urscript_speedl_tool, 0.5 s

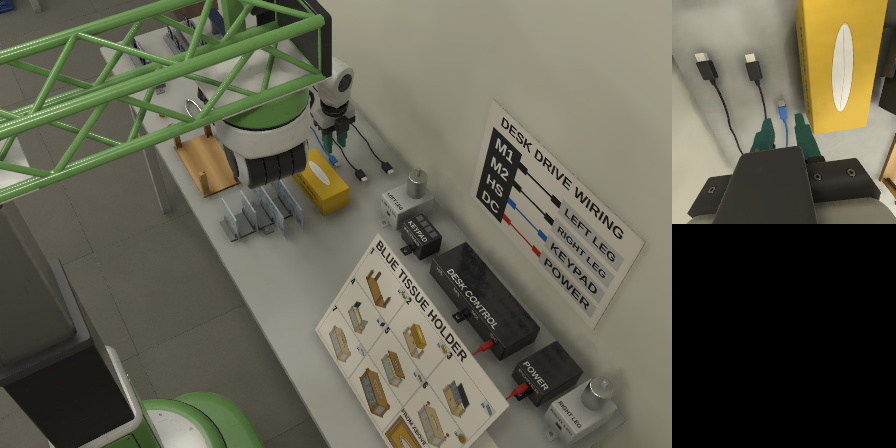R 1 1288 1275, 0 100 0, -85 0 -53, 31. Base. Camera 1370, 0 79 62, 100 0 0

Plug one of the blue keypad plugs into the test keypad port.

speedl(in_tool([-0.023, -0.005, 0.022, 0.00, 0.00, 0.07]), a=5)
rq_move(163)
set_base([0.000, 0.000, 0.000])
